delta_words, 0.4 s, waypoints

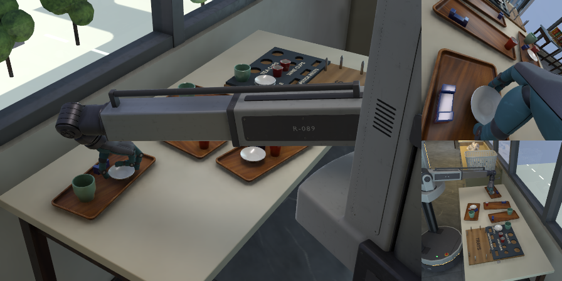R -258 902 1214, 0 100 0, 86 0 51, 69, tips 15 5 122, 24 88 123, 6 90 123, -9 31 78, -18 32 70. Base. Camera 1755, -1 56 83, 100 2 0

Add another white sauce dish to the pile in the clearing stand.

R right 0 close 18t501515499i499490500m500490499r500498493l502499494 B500500500
